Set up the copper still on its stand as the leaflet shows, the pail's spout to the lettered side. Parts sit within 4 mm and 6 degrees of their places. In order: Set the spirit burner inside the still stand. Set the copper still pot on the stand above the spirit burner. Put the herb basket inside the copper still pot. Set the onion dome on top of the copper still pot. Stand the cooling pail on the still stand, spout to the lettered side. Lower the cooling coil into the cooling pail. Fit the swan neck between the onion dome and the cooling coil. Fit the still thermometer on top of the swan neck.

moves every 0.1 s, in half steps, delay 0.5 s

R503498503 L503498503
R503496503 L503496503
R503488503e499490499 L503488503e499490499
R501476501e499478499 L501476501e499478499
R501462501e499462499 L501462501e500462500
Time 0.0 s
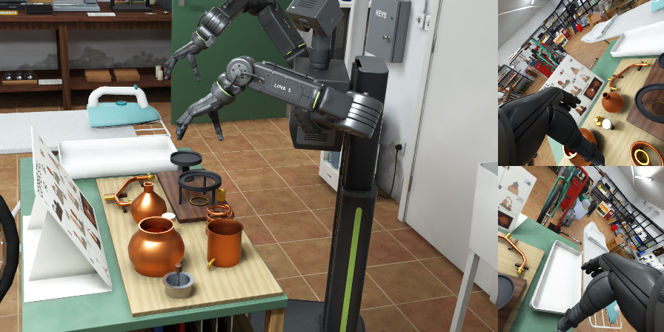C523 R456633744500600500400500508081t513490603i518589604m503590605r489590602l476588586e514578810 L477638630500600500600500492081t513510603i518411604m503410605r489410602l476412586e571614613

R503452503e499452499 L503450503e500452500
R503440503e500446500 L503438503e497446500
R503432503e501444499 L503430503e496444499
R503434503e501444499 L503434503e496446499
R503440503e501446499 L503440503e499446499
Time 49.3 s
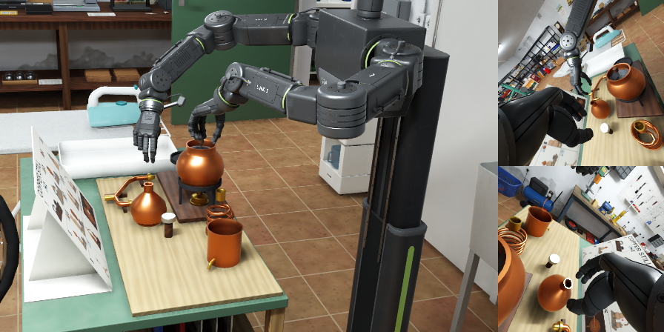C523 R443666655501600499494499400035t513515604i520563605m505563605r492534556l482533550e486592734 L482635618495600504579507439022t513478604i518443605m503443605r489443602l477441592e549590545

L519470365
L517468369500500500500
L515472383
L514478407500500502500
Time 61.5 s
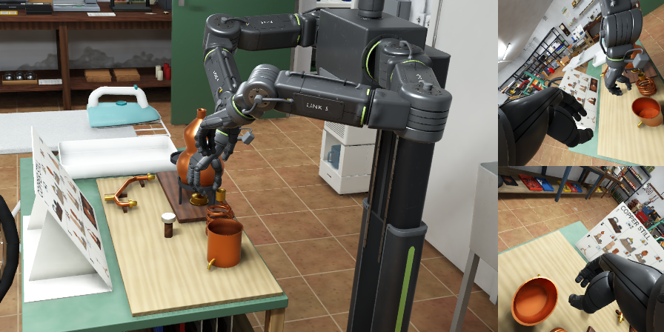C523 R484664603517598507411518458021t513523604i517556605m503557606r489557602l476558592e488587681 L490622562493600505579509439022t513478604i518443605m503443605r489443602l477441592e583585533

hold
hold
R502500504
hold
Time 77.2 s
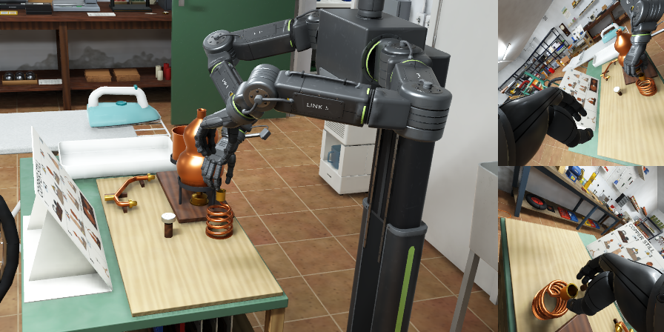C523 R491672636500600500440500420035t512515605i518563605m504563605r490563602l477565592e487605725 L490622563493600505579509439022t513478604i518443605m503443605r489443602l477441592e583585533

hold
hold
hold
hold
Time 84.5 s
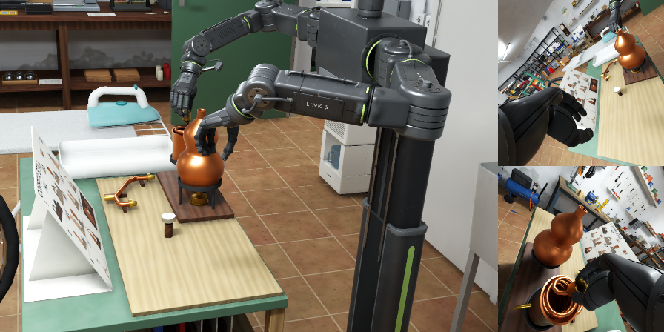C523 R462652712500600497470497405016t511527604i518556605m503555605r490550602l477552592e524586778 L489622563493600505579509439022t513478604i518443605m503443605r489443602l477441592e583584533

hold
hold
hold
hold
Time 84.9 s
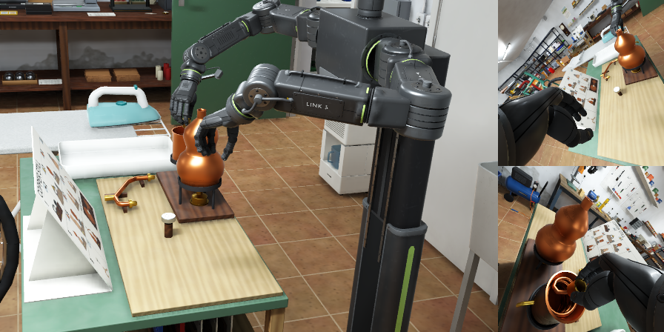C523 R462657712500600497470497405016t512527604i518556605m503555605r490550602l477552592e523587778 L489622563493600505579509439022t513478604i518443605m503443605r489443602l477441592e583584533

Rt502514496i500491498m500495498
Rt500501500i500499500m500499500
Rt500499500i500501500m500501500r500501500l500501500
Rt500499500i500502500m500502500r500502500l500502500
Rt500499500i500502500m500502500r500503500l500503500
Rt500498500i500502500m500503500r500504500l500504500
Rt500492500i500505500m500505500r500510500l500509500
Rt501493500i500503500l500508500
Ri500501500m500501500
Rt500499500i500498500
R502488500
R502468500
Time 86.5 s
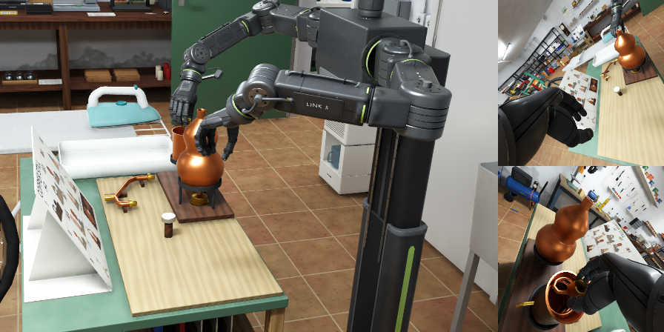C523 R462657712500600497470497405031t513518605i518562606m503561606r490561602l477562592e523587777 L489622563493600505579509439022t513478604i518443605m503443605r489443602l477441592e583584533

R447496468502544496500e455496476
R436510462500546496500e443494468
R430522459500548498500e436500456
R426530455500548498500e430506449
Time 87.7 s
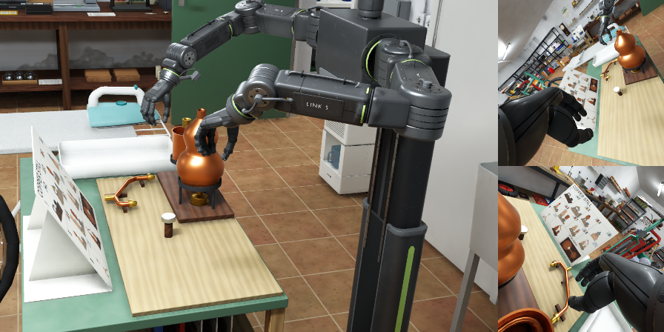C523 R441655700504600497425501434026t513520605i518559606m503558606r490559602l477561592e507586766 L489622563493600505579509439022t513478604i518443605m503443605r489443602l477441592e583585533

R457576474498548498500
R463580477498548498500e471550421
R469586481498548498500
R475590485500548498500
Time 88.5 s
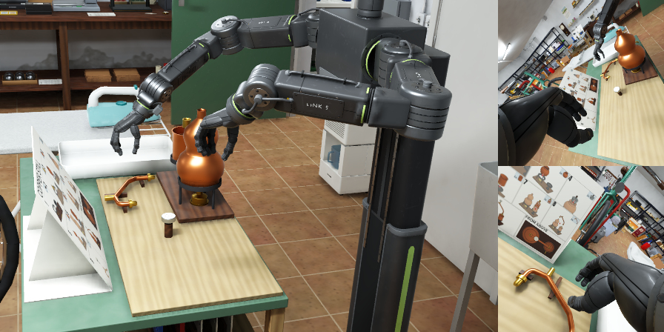C523 R420676688507599492402505482026t513520605i518559606m503558606r490559602l477561592e491598742 L489622563493600505579509439022t513478604i518443605m503443605r489443602l477441592e583584533

hold
hold
hold
hold
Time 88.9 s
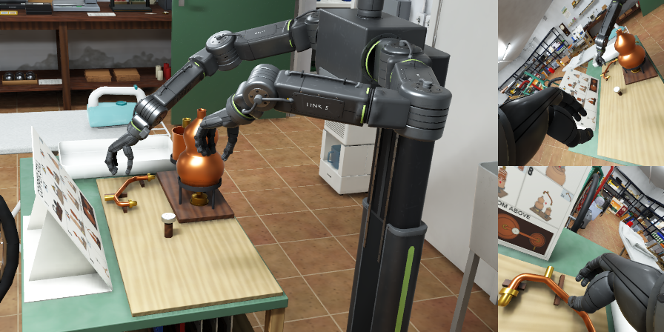C523 R416691685505599489401506508026t513520605i518559606m503558606r490559602l477561592e489608730 L489622563493600505579509439022t513478604i518443605m503443605r489443602l477441592e583584533

hold
hold
hold
hold
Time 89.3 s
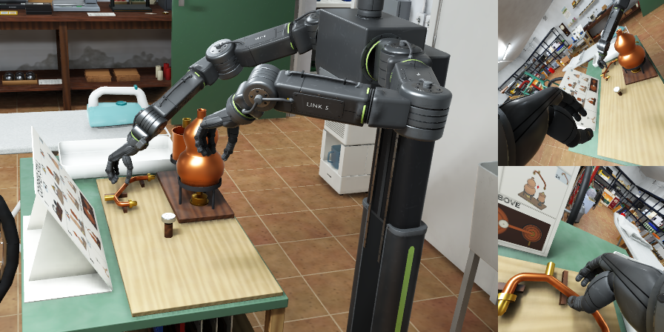C523 R416696685505599489402507517026t513520605i518559606m503558606r490559602l477561592e489612726 L490622563493600505579509439022t513478604i518443605m503443605r489443602l477441592e583584533

R502498504
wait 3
R502508502
R502518502
R502526500
R500528502
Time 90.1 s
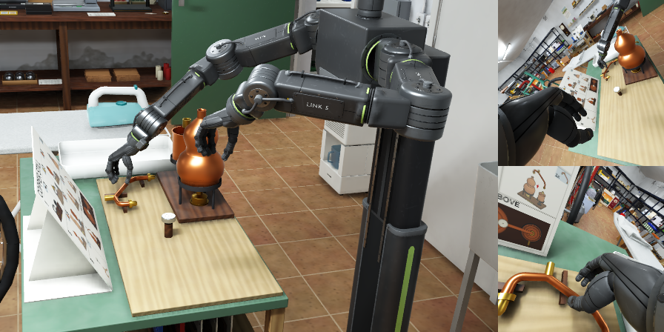C523 R416696685505599489402506517026t513520605i518559606m503558606r490559602l477561592e489612726 L490622563493600505579509439022t513478604i518443605m503443605r489443602l477441592e583584533

R502530502
R502528502
R502518502
hold
hold
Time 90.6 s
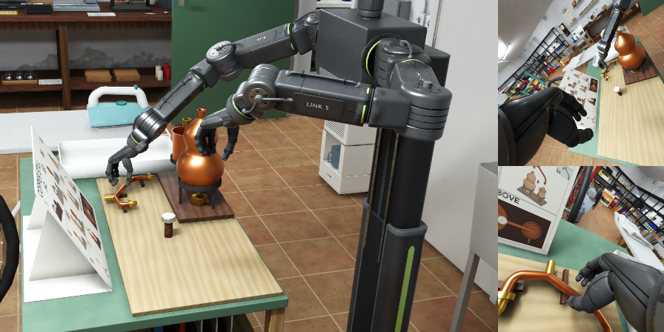C523 R416699685505599489402507517026t513520605i518559606m503558606r490559602l477561592e490614725 L490622563493600505579509439022t513478604i518443605m503443605r489443602l477441592e583584533

hold
hold
hold
hold
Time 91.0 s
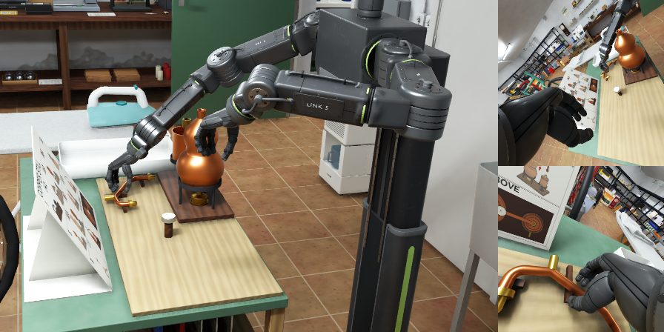C523 R416704685505599489402507517026t513520605i518559606m503558606r490559602l477561592e490617721 L489622563493600505579509439022t513478604i518443605m503443605r489443602l477441592e583584533

R504498500t500501499
R506496498t500504500i500496500m500497500r500497500l500498500
Rt500506500i500494500m500494500r500495500l500496500
R504496500i500494500r500495500l500496500
Rt501499500i500494500m500494500r500495500l500495500
Ri500494500m500494500r500495500l500494500
Rt501502500m500496500r500494500l500494500
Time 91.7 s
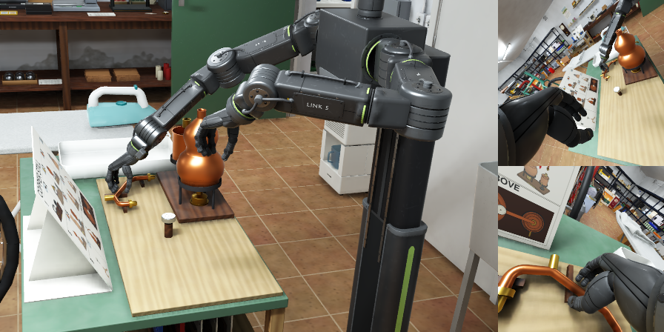C523 R416704685505599489402507517026t513520604i518559606m503558606r490559602l477561592e491617721 L490622563493600505579509439022t513478604i518443605m503443605r489443602l477441592e583584533

Rt501509498i500497499m500499499r500495500l500495500
Rt501517496i499494497m500499498r500495500l500495500
Rt501519495i499492497m500497498r500498500l500498500
Rt501515495m500496498r500496498l500496500
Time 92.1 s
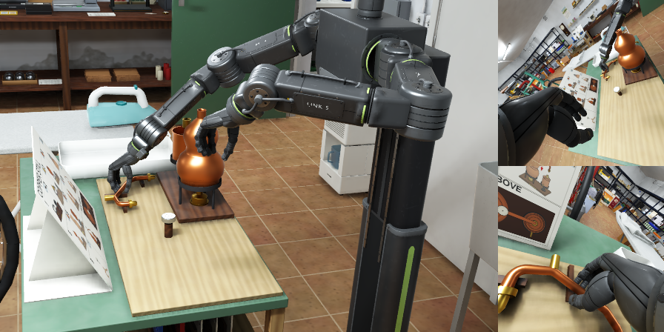C523 R416703685505599489402506517017t512522605i518551606m503551606r490553602l477555592e491617721 L490622563493600505579509439022t513478604i518443605m503443605r489443602l477441592e583584533

Ri500491497r500495498
hold
Rr501497499
Rt500514496r501497499
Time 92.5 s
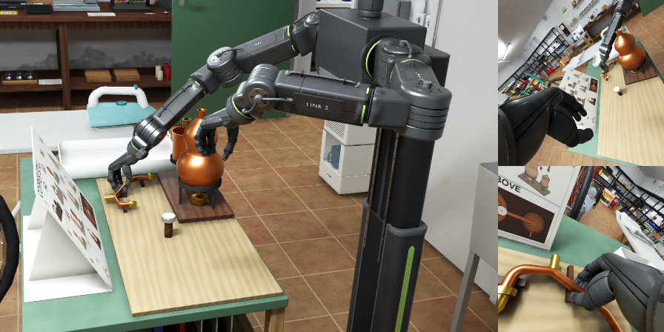C523 R416703685505599489402506517010t513527604i517549605m503550605r490549603l477548592e490617721 L489622563493600505579509439022t513478604i518443605m503443605r489443602l477441592e583584533

hold
R504488500
R504470500e490478510
R504450502498500504500
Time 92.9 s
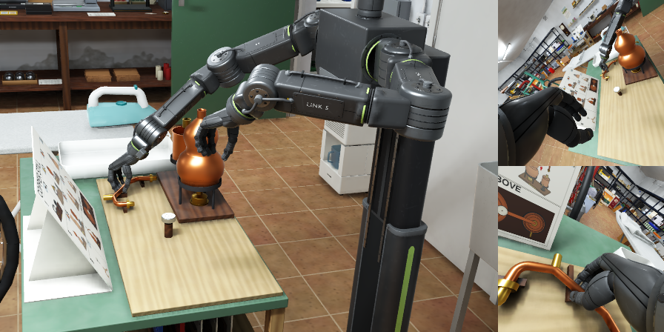C523 R416703685505599489402506517009t513527604i518549606m503549605r489547602l477545592e490617721 L489622563493600505579509439022t513478604i518443605m503443605r489443602l477441592e583584533

R504434504495500514500t500516495m501497499
R504422506491498526500t500518493i499491496
R504416506489498534500t501520492i499490496m501496499r500497499
R506414506487498537500t501521492i499489496
R504414504485498539500
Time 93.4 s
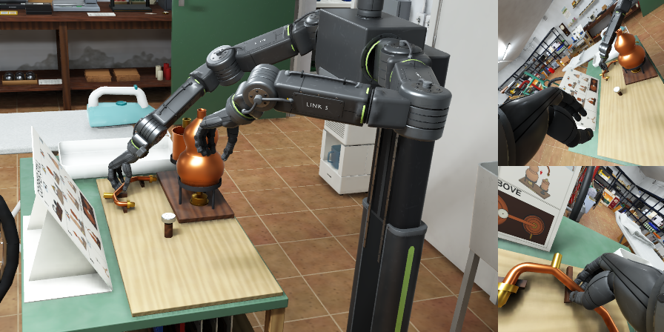C523 R416701685504599489402506517009t513526605i518549605m503548604r490547602l477545592e490616722 L489622563493600505579509439022t513478604i518443605m503443605r489443602l477441592e583584533

R504416504486498541500r500496498e522488559
R504416504486498541500
R504416504486498541500
R504418504486498541500
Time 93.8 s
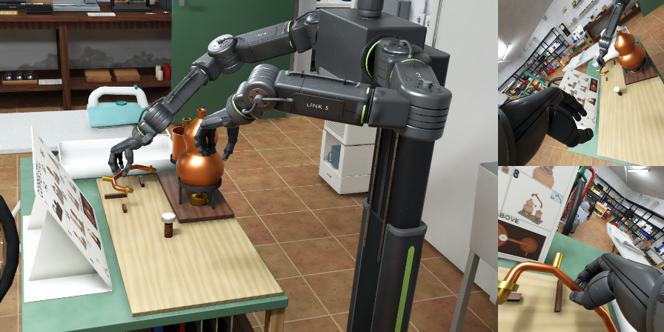C523 R416689685490598485402493516009t514527604i517549605m504548605r490547602l477545592e490610733 L490622563493600505579509439022t513478604i518443605m503443605r489443602l477441592e583584533

R504418504486498541500
R504418504486498541500
R504420504488498541500e517498525
R504420506488498541500
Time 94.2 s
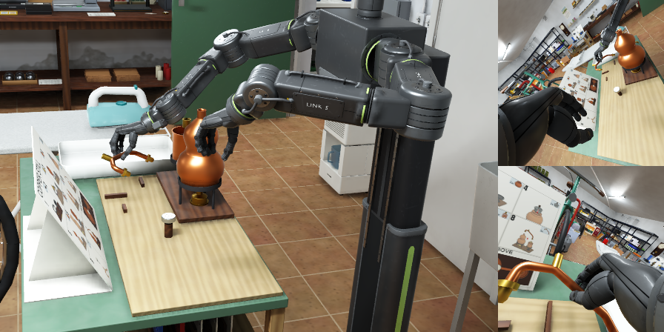C523 R416675686469592477405472517009t514527605i517549605m504548605r489546602l477545592e494607744 L489622563493600505579509439022t513478604i518443605m503443605r489443602l477441592e583584533

R506420506488498541500
R508420506486498541500t500521492r501498499
R510420504486498541500
R514420505486498541500
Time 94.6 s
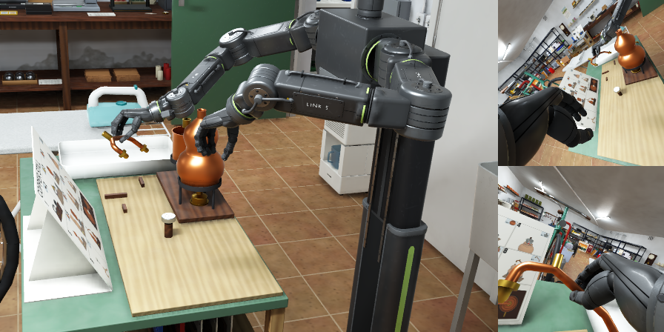C523 R415661686449581470414452519009t514527605i517549605m504548605r489546602l477545592e498608751 L489622563493600505579509439022t513478604i518443605m503443605r489443602l477441592e583584533

R518420505488498541500e511496516
R524420507488498541500e509494514
R530420507488498541500
R540420508486498541500
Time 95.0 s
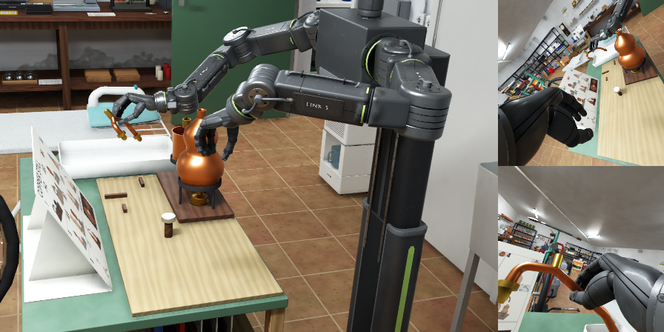C523 R416647686432565465427435522009t513527605i517549605m504548605r489546602l477545592e501607755 L489622563493600505579509439022t513478604i518443605m503443605r489443602l477441592e583584533

R554422510486498541500
R570426511487498539500
R589436515489498534500e533502531
R605448514491498528500e545512536
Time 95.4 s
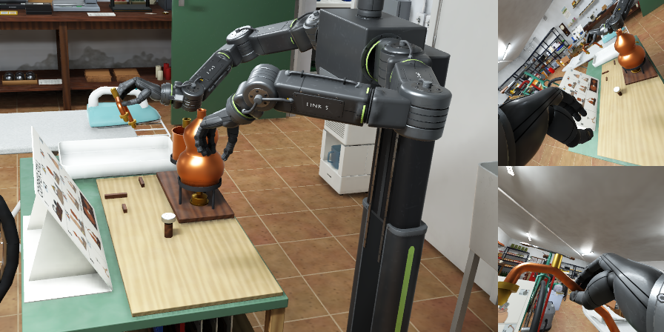C523 R418634687420545460443422526009t513527605i517549605m504548605r490547602l477545592e504607758 L489622563493600505579509439022t513478604i518443605m503443605r489443602l477441592e583584533

R617464515493498520500e554516538
R621478517495500514500e560518540
R621490517496500512500e557518534
R617502517496500510500e555516530
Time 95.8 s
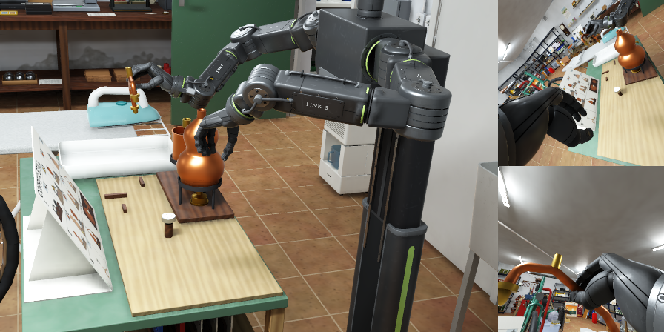C523 R427621688413524457461414531009t513527605i517549605m504548605r490547602l477545592e507606762 L489622563493600505579509439022t513478604i518443605m503443605r489443602l477441592e583584533

R607516516496500510500e553522524
R595528516496498510500e559534518
R579536513e558542512
R560542512498500506500e554544506
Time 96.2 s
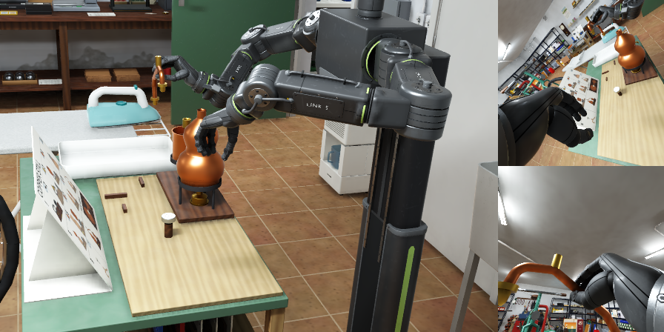C523 R445614691411512455470411535009t513527605i517549605m504548605r490547602l477545592e515607768 L490622563493600505579509439022t513478604i518443605m503443605r489443602l477441592e583584533

R540536510e540536500
R522524507
R510512504500500502500
hold
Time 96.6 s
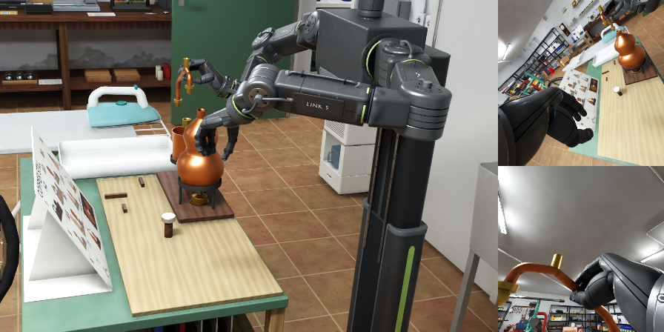C523 R463617694411506455475410536009t513527605i517549605m504548605r490547602l477545592e525610773 L489622563493600505579509439022t513478604i518443605m503443605r489443602l477441592e583584533

hold
hold
hold
Rt499521492m499497499r500498499
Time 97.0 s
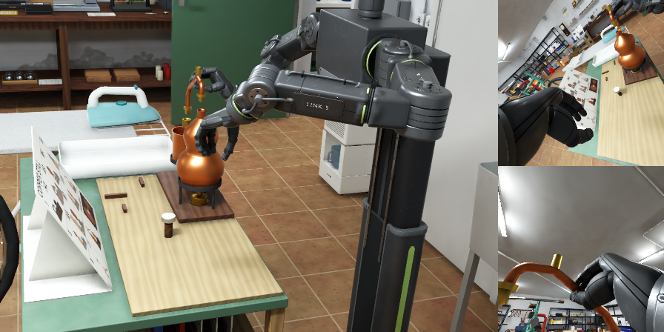C523 R469622695411504455477410537009t513527605i517549605m504548605r490547602l477545592e532616774 L490622563493600505579509439022t513478604i518443605m503443605r489443602l477441592e583585533

hold
hold
R500500498504496498500
R498504494508494496500
R498512494508494496500e508500504
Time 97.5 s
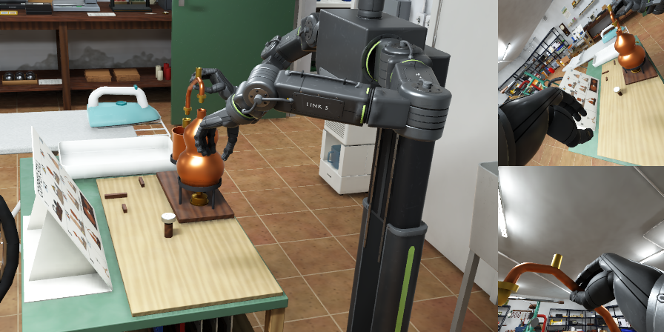C523 R469622695411504455478410536009t513527605i517549605m504548605r490547602l477545592e532617774 L489622563493600505579509439022t513478604i518443605m503443605r489443602l477441592e583585533

R500520496506496498500e514512499
R502522500e516518495
R504520500e516520495
R502520502e514520495
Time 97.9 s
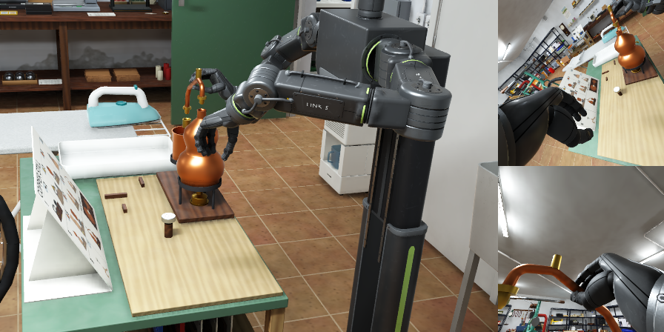C523 R469623695411505454477409535009t512527604i517549605m503548605r489547602l477545592e532616774 L489622563493600505579509439022t513478604i518443605m503443605r489443602l477441592e583585533

R502520502e514520493
R502518500e514520493
R502518502e516520493
hold
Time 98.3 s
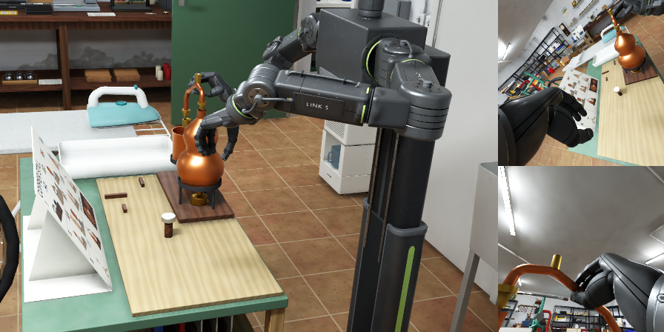C523 R468626694413508452475409532009t512527604i517549605m503548605r489548602l477545592e534617774 L489622563493600505579509439022t513478604i518443605m503443605r489443602l477441592e583584533

R504506502
hold
hold
hold
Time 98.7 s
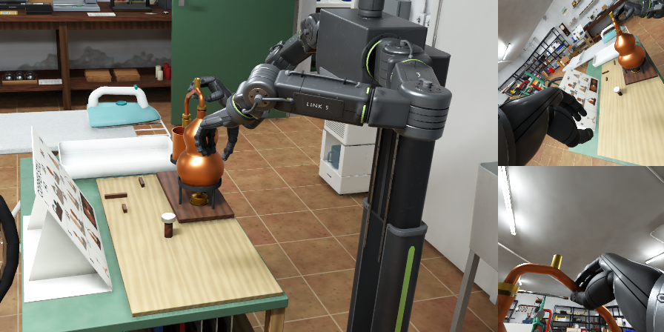C523 R468629694413508452475409532009t512527604i517549605m503548605r489547602l477545592e536621773 L489622563493600505579509439022t513478604i518443605m503443605r489443602l477441592e583584533

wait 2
Rt500511497i500494498m500498499r500499500
Rt500499500i500499500m500499500r500499500
Ri500501500m500501500r500501500l500501500
Rt500499500i500501500m500502500r500502500l500502500
Rt500498500i500502500m500503500r500503500l500503500
Rt500497500i500503500m500503500r500503500l500504500
Rt500494500i500508499m500507500r500508500l500510500
Rt500496500i500506500
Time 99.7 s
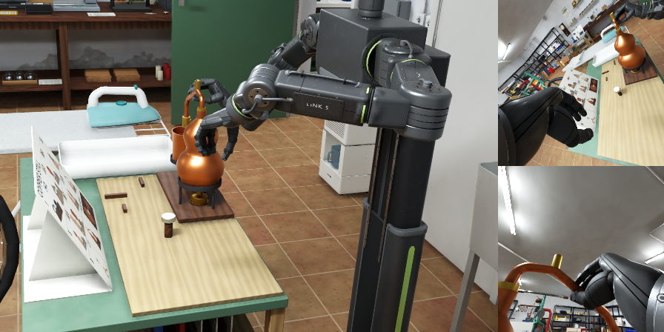C523 R469630694413508452475409532011t512526605i517550606m502549606r489548602l477545592e538622773 L490622563493600505579509439022t513478604i518443605m503443605r489443602l477441592e583584533

Rt500498500i501504500m501504500
Rl500505499
R510498506 L498504510t500506500i500495500m500495500r500494500l500494500
R527498515e518490511 L489516524500504498500t500512500i500489500m500489500r500489500l500489500
R541496526l500501500e531480521 L480534547500508498500t500514500i500487500m500487500r500488500l500487499
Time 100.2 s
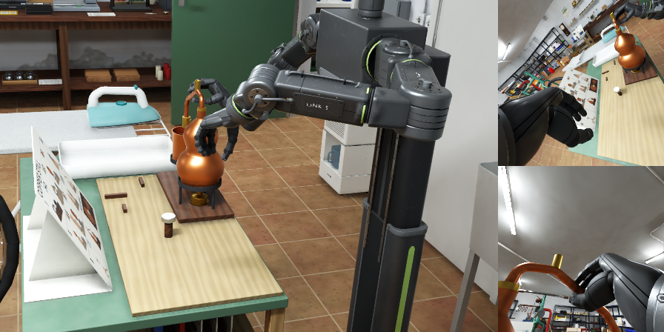C523 R469631694413508452475409532019t512523605i517554606m502553605r489552602l477551592e538622773 L489622563493600505579509439022t513478604i518443605m503443605r489443602l477441592e583584533

R547494536502502498500i500499500e535470527 L469550569498514498500i500490500r500491500
R532492551502504494500e529452535 L459562588498516498500r500495500
R507488566504506490500e513432536 L454570598498518498500
R473486579503506486500e501416536 L450572602498520498500
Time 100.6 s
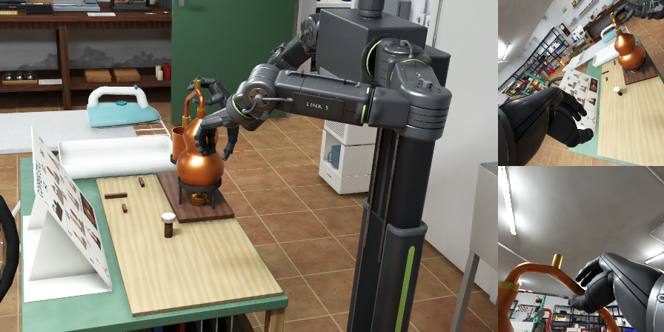C523 R469630694413508452475409532025t512521605i518558606m503557605r489558602l477559592e538622773 L489622563493600505579509439024t513478604i518442605m503442605r489442602l477440592e583584533

R445484590505508484500e487400533 L450576602498520498500
R428482595505508484500e471392523 L452576602498520500500
R417482591503508484500e481414515 L454574600498518500500
R411482586503508484500e522468511 L454574600498518500500
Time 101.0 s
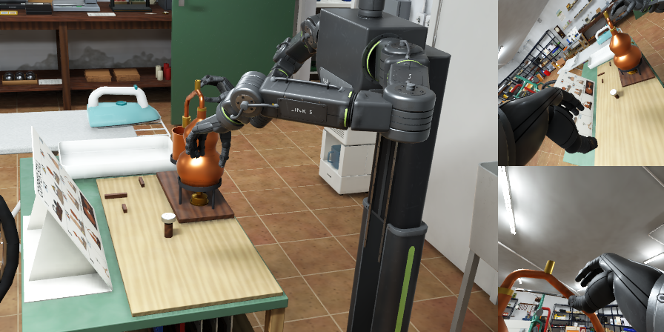C523 R475630699412510453473409531024t512521605i518558606m503557605r489558602l477560591e543617777 L485629572495600505575507434050t512492604i518429605m503430605r489429602l477428591e575587534

R407480588503510484500e558518508 L454576600498518500500
R409480592503512486500e566540505 L456578598498520500500
R411480591501510486500e550552496 L456584598496520500500
R421484583502508488500e532552491 L456588594496520500500
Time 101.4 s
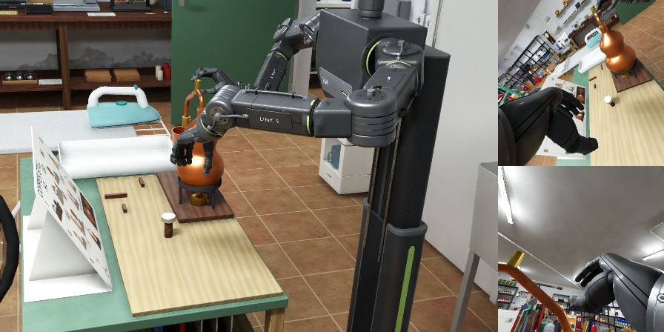C523 R468628714412519456466410529024t512521605i518557606m503557605r489558602l477560591e541601783 L476642589497600504567505426051t513492604i518429605m503429605r489429602l477427591e560592540

R435488567502508488500e516544489 L457596588496522500500
R454490548e506532492 L463602579498522500500
R475492525e500520494 L469608567498522500500
L476604553498518502500
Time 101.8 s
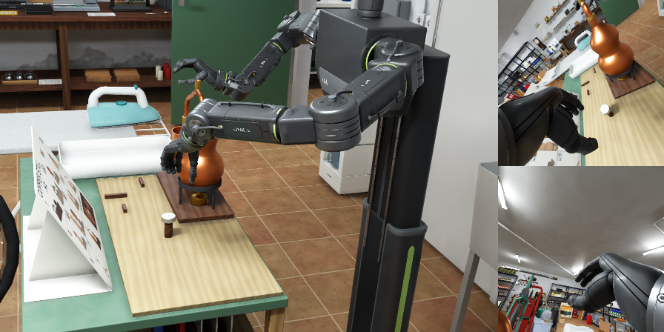C523 R453626727413528460459413529024t512521605i518557606m503557605r489558602l477560591e547599784 L468655605499600504559504419051t513493604i518429605m503429605r489429602l477427591e545598549

L485592535496516502500
L495570520
R504498500 L500542508498506502500
hold
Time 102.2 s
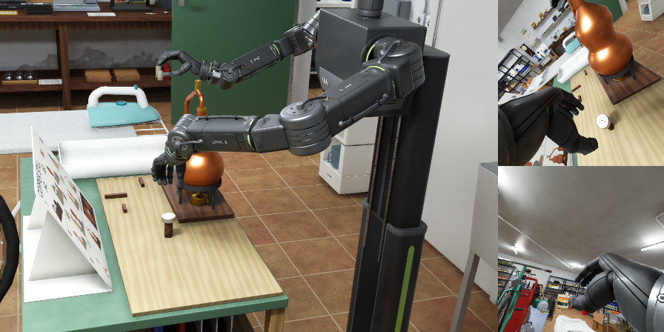C523 R441624739413534463455416529024t512521605i518557606m503557605r489558602l477560591e551606783 L461670620500600502548501412051t513493604i518429605m503429605r489429602l477427591e533607564

L502506498
hold
hold
hold
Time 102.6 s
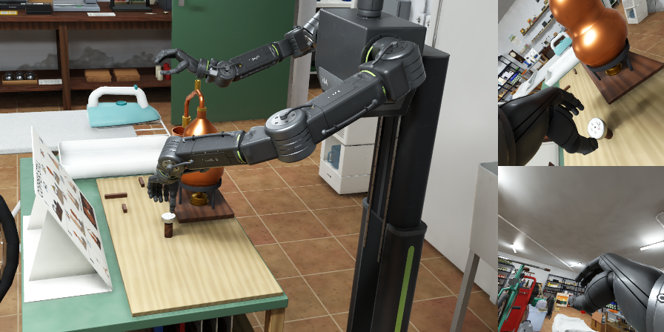C523 R439624741413534464455416530024t512521605i518557606m503557605r489558602l477560591e551607782 L457686628501600500539500408051t513493604i518429605m503429605r489429602l477427591e529617579

hold
hold
hold
R504498496 L504498494
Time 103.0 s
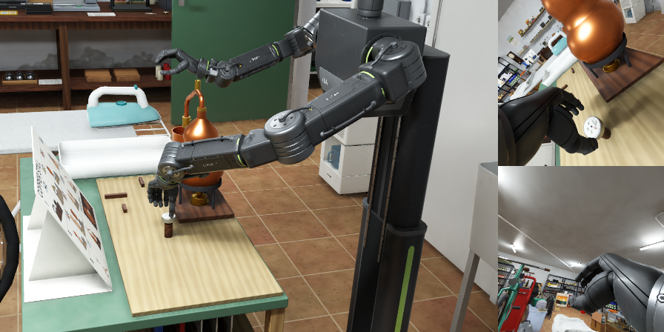C523 R439624741413534464455416530024t512521605i518557606m503557605r489558602l477560591e551607782 L457689628500600500538500408051t513493604i518429605m503429605r489429602l477427591e528618581

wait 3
L504498498
hold
R504496498
L504502498
L504512498
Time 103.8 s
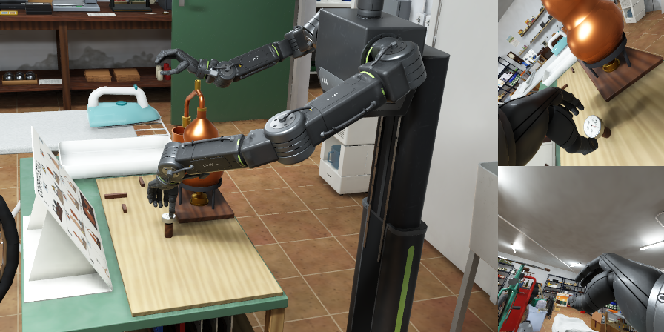C523 R439624741413534464455416530024t512521605i518557606m503557605r489558602l477560591e551607782 L457689627500600500538500408051t513493604i518429605m503429605r489429602l477427591e529618581

R504498498 L504522498
L504528498
L504528498
hold
L502508498
hold
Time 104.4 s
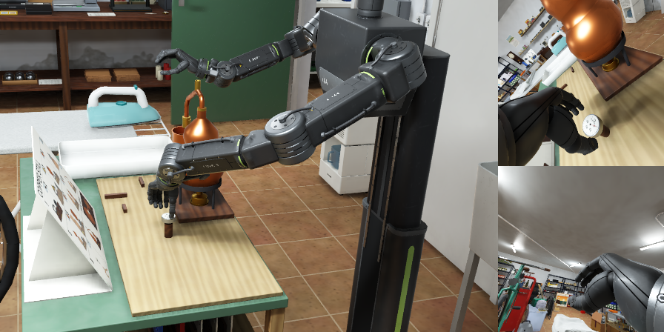C523 R439624740413534464455416530024t512521605i518557606m503557605r489558602l477560591e551607782 L457690627500600500538500408051t513493604i518429605m503429605r489429602l477427591e529619581

hold
hold
hold
hold
